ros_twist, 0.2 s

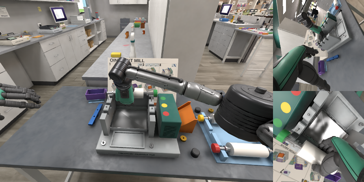R 607 56 992, 89 0 -46, -46 -1 -89, 41, tips 14 19 124, 22 75 126, 4 76 126, -12 77 121, -27 82 110. L 398 402 1063, 50 -4 -86, -32 92 -23, 96, tips 15 12 123, 21 -106 124, 4 -106 125, -13 -107 122, -28 -104 102. Base. Head 3 30. Camera 136 5 1339, 81 4 -58, 5 -100 0

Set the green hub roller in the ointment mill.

right_twist: {linear: {x: -0.020, y: -0.012, z: -0.015}, angular: {x: 0.04, y: 0.05, z: -0.04}}
right_gripper: {position: 0.026}
right_thumb: {thumb_x: 0.000, thumb_y: 0.000, thumb_z: 0.000}
right_index: {index_x: 0.000, index_y: 0.000, index_z: 0.000}
right_middle: {middle_x: 0.000, middle_y: 0.000, middle_z: 0.000}
right_ring: {ring_x: 0.000, ring_y: 0.000, ring_z: 0.000}
right_little: {little_x: 0.000, little_y: 0.000, little_z: 0.000}
left_twist: {linear: {x: 0.000, y: 0.000, z: 0.000}, angular: {x: 0.00, y: 0.00, z: 0.00}}
left_gripper: {position: 0.096}
left_thumb: {thumb_x: 0.000, thumb_y: 0.000, thumb_z: 0.000}
left_index: {index_x: 0.000, index_y: 0.000, index_z: 0.000}
left_middle: {middle_x: 0.000, middle_y: 0.000, middle_z: 0.000}
left_ring: {ring_x: 0.000, ring_y: 0.000, ring_z: 0.000}
left_little: {little_x: 0.000, little_y: 0.000, little_z: 0.000}
cmd_vel: {linear: {x: 0.000, y: 0.000}, angular: {z: 0.00}}
head: {pan: 0.00, tilt: 0.00}
